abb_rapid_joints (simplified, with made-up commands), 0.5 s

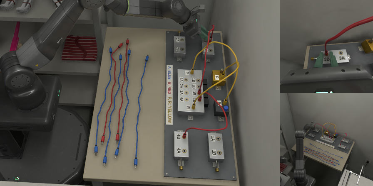R joints -28 58 58 -46 29 62, 830 267 868, 73 -1 -68, 0 -100 0, 21. Torso joints 329. Base. Camera 584 -811 1948, -3 57 -82, 100 5 0
MoveAbsJ [-27.8,57.8,57.9,-46.0,28.7,62.0], v10, fine, tool0;
g_MoveTo 20.5;
Set_torso [329.1];
Set_base [0.0,0.0,0.0];

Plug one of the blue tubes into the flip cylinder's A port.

MoveAbsJ [-31.2,45.5,66.3,-26.0,39.5,44.6], v300, fine, tool0;
Set_base [0.0,-0.1,0.0];
